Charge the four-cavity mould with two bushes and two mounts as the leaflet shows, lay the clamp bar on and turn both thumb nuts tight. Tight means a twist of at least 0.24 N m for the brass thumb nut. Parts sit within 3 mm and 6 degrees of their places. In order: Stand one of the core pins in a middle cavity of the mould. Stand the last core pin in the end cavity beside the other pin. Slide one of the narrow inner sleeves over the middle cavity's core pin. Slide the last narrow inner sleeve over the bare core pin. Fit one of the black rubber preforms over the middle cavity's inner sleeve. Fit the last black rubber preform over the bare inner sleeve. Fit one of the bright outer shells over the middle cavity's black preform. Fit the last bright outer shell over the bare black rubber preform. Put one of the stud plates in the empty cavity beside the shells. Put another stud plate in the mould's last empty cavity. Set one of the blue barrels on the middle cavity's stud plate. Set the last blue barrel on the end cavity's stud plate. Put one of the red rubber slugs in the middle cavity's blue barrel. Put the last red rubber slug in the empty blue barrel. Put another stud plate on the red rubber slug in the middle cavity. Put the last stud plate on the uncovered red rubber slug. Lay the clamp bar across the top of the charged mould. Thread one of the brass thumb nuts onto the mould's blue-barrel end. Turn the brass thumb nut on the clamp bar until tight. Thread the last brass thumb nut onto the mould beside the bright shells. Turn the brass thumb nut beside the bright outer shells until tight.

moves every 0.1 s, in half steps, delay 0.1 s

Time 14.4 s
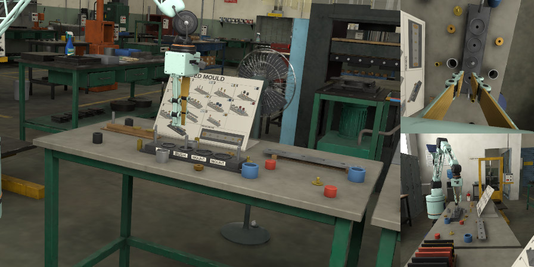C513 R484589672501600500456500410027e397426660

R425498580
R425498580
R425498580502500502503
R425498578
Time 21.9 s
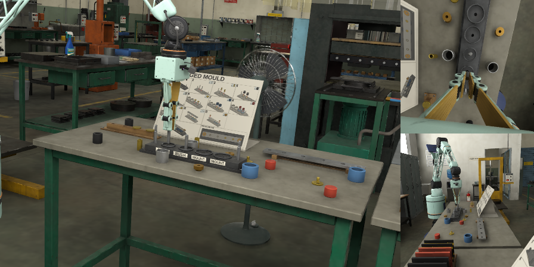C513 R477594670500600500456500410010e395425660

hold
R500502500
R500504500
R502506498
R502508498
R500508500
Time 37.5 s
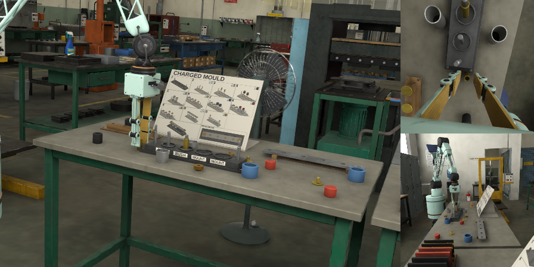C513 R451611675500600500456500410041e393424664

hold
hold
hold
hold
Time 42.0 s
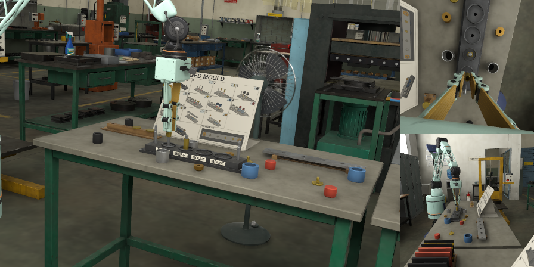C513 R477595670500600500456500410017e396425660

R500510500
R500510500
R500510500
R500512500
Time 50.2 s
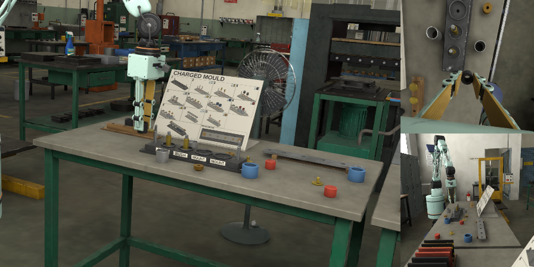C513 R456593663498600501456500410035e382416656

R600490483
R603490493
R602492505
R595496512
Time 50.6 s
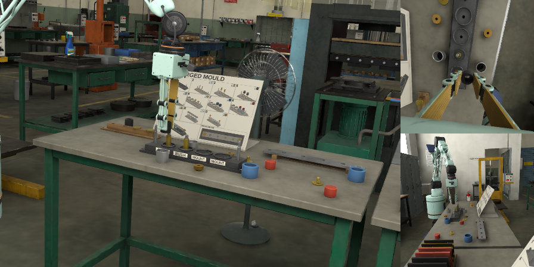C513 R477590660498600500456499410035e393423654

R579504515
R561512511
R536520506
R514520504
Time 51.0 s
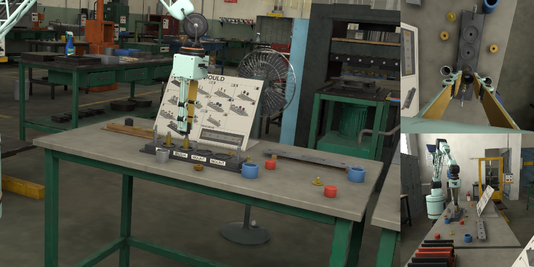C513 R493591662498600500456499410035e403430655

R502514502
hold
hold
hold
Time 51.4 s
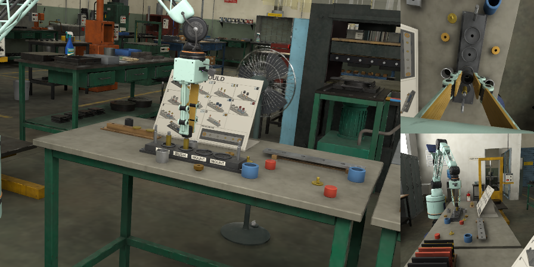C513 R493593662500600500456500410035e404432656

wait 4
R500504500
R500506500
R500510500
R500510500
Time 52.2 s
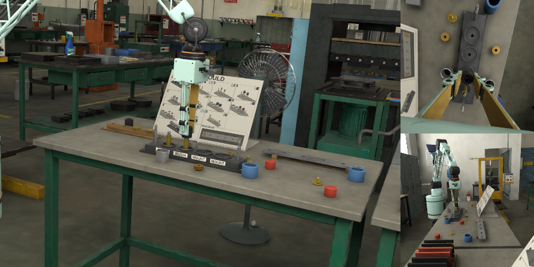C513 R493594662500600500456500410035e405432656

R500510500
R500510500
R500510500
R500512500
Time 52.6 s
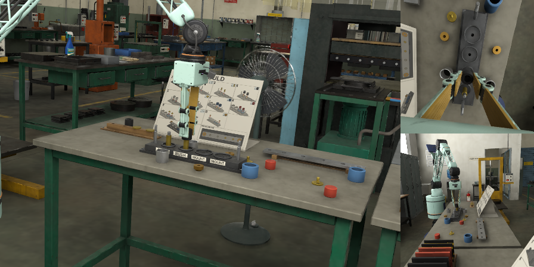C513 R494596662500600500456500410035e406433656

R500512500
R500512500
R500512500
R500510500
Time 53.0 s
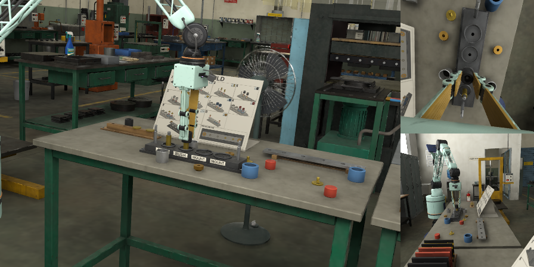C513 R494599662500600500456500410035e407434656

R500510500
R500510500
R500510500
R500510500
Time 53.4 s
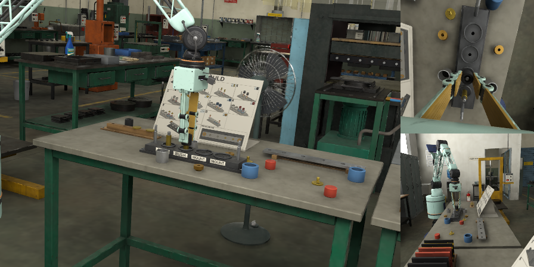C513 R494601662500600500456500410035e408435656

R500510500
R500510500
R500510500
R500510500
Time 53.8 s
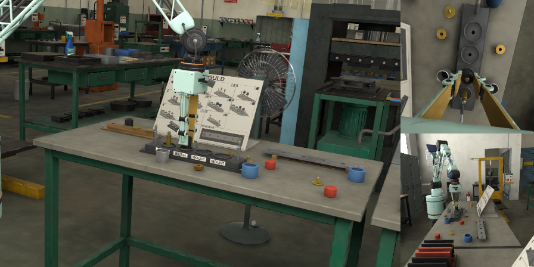C513 R494603662500600500456500410035e410436656

R500510500
R500508500
hold
hold
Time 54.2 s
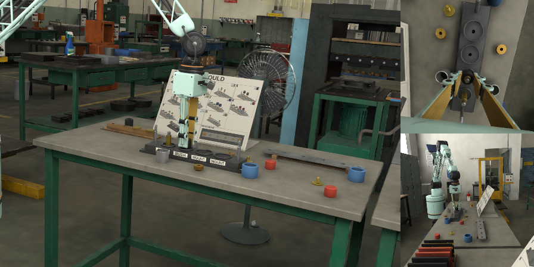C513 R494605662500600500456500410035e411437656

R500502500500500500515
R500502500500500500512
hold
hold
R500498500
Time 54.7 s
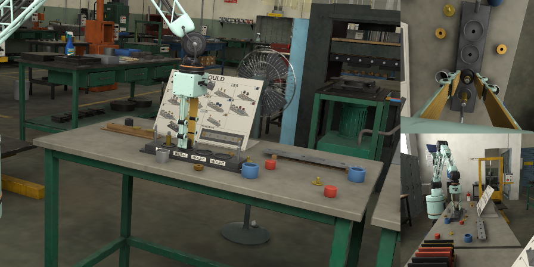C513 R494606662500600500456500410047e411437656

R500488500
R500478500
R500468500
R500462502
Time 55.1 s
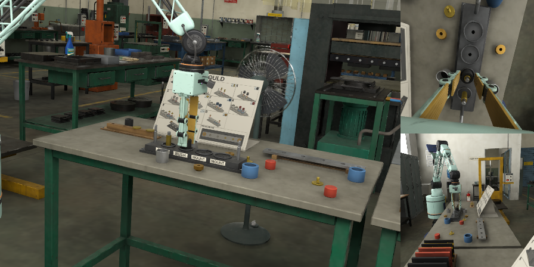C513 R493603662500600500456500410048e409436656

R493452513
R481448528500500500503
R466458553500500500503
R452472573
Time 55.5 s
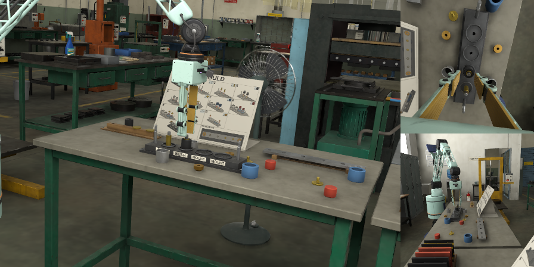C513 R492594665500600500456500410048e403431657

R445490584
R444500586
R444506586
R442508588502500502503
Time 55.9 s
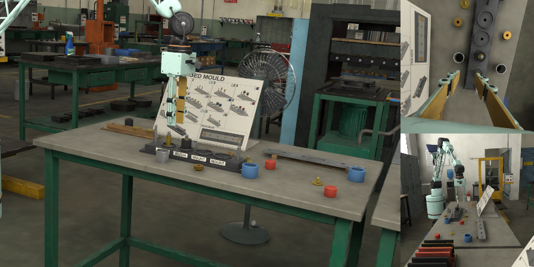C513 R481590682501600499456500410051e395425666

R442508588
R442510588502500502504
R444508588
R444508588
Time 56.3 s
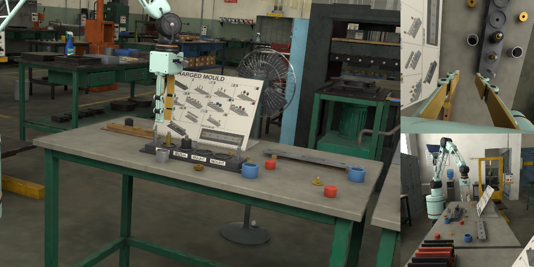C513 R469592701501600499456499410054e389423676

R444508588
R442508588504498504503
R442508588
R444510588504500502500
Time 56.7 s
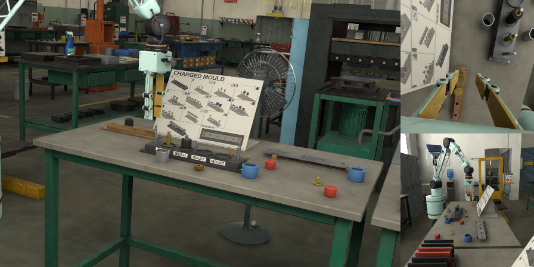C513 R456594719501600498456499410057e383422687

R442510588
R442508588504500502503
R444508588
R444510588
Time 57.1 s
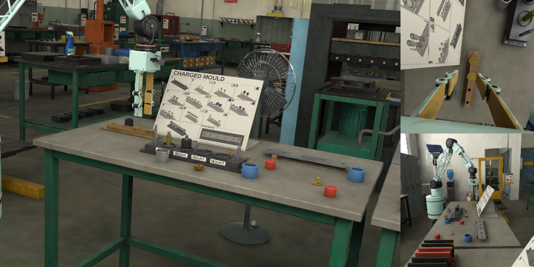C513 R444595738501600499456499410060e378422697

R445512585
R447512581
R458516568
R468522551
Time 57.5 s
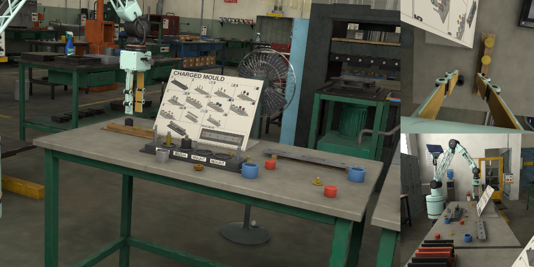C513 R432598756501600499456499410060e372424708

R483526528
R493522511
R500514502
hold
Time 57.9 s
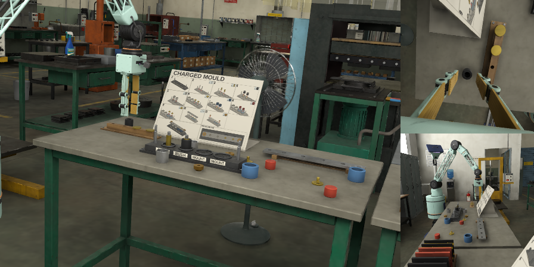C513 R428602764500600499456499410060e372426714

hold
hold
hold
hold
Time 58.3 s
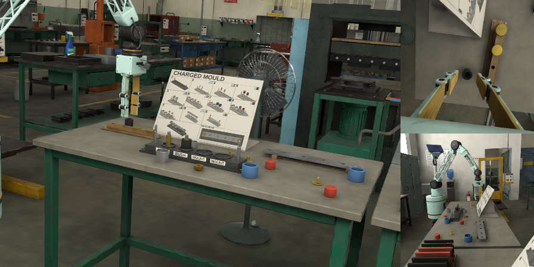C513 R428603763500600500456500410060e373426713

hold
R500518500
R500534500
R500542502
R498534500
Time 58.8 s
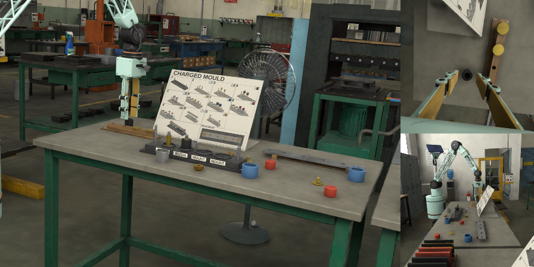C513 R428607763500600500456500410060e375428715

R500524500
R500516500
R500508500
hold
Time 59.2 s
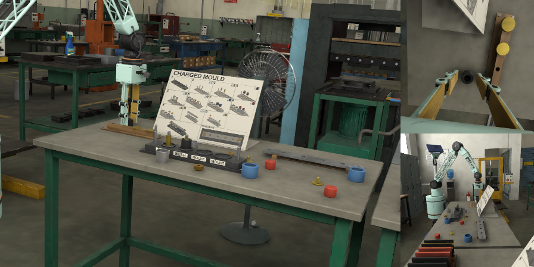C513 R428612763500600500456500410060e378431718

hold
R500498500500500500466
hold
hold
hold
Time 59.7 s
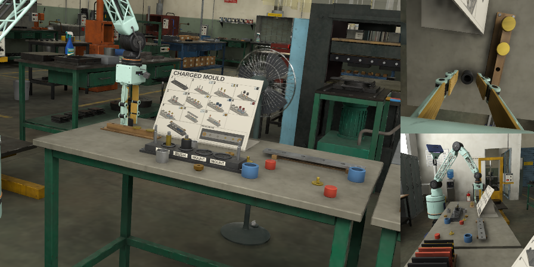C513 R428613763500600500456500410058e378431718

hold
hold
hold
hold
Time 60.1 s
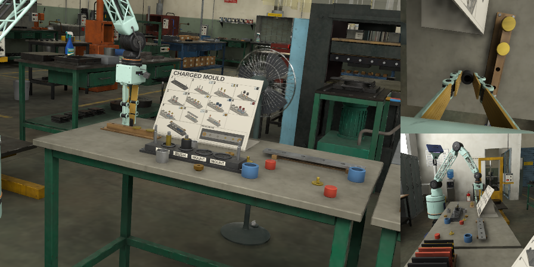C513 R428613763500600500456500410035e378431718

R500492500
R500482500
R505466492
R510452481
R523444454
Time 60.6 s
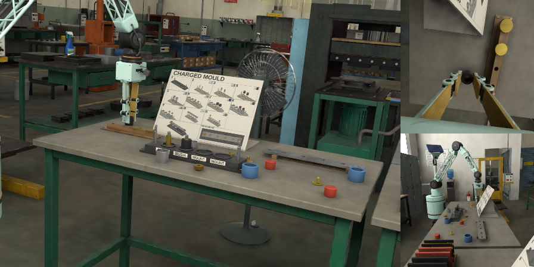C513 R428609763500600500456500410035e376429716

R536446431
R546460414
R548468409
R550476407
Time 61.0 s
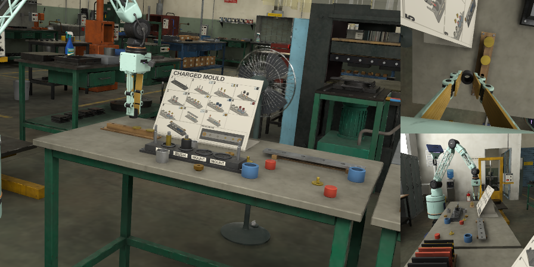C513 R435598750500600501456501410035e375423703

R548478407
R548482407
R548480407
R550480407
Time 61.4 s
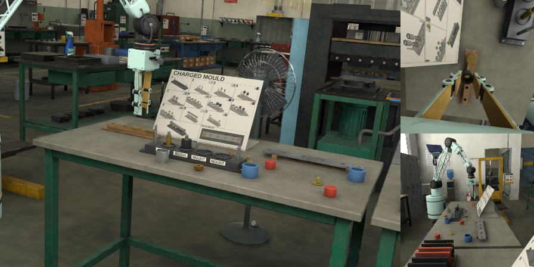C513 R445593730499600502456501410035e378420691

R550480407
R550480407
R549478405
R549480405
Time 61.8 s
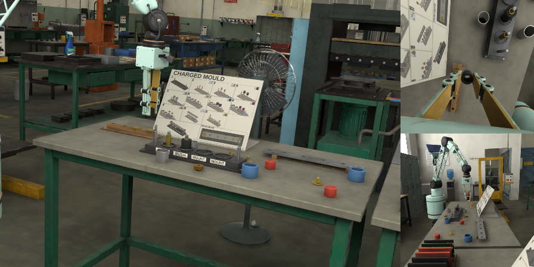C513 R456588711499600502456501410035e381418679

R551482405
R550486407
R550492407
R550502407
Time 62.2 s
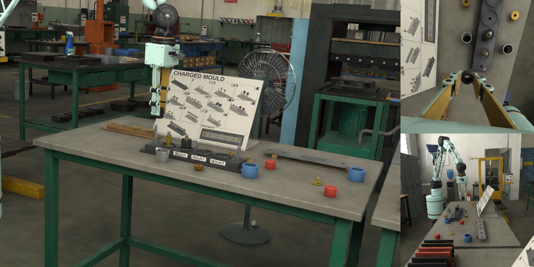C513 R466584691499600502456501410035e384418668

R548514413
R535532433
R523542456
R510542479
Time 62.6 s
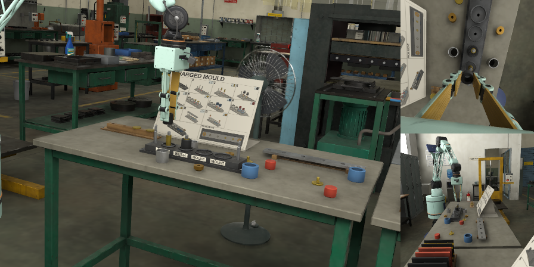C513 R476586673498600502456501410035e391422660

R505530492
R500516500
hold
hold
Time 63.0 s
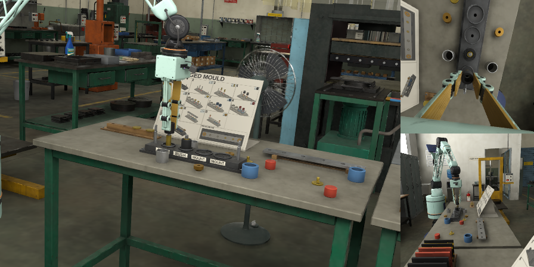C513 R477593670499600500456500410035e395425660

hold
hold
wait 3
R500504500
R500506500
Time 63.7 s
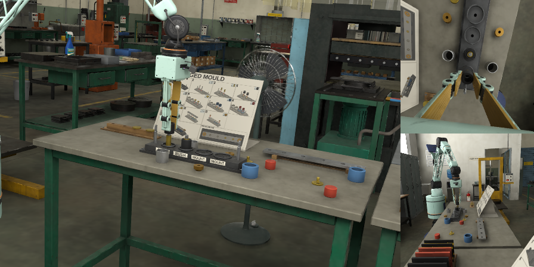C513 R477593670500600500456500410035e395425660

R500510500
R500510500
R500510500
R500510500
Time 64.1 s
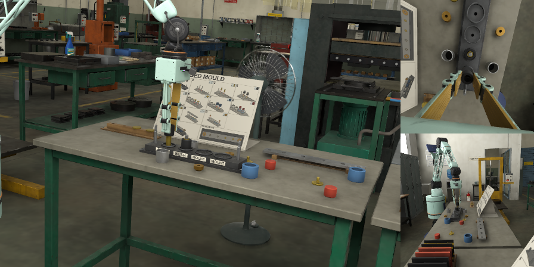C513 R477595670499600500456500410035e396425660

R500510500500500498500
R500510500
R500510500
R500512500
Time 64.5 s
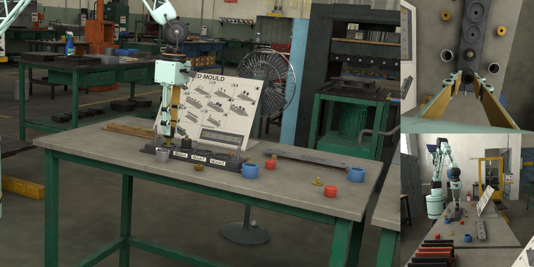C513 R477597670500600500456500410035e397426660

R500512500
R500510500
R500510500
R500510500
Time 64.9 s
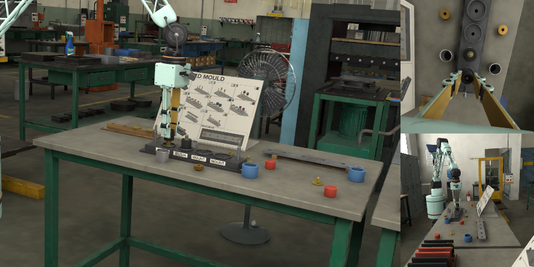C513 R477600670500600500456500410035e399427660

R500510500
R500510500
R498512500
R500510500
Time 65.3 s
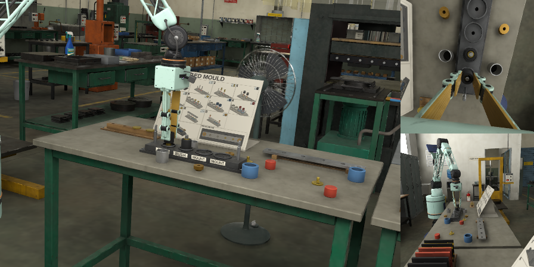C513 R477602670500600500456500410035e400428660

R500510500
R500510500
R500510500
R500508500
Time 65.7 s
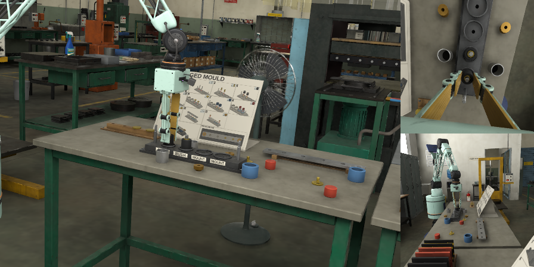C513 R477604670500600500456500410035e401429660

hold
hold
R500502500500500500514
R500502500500500500512
hold
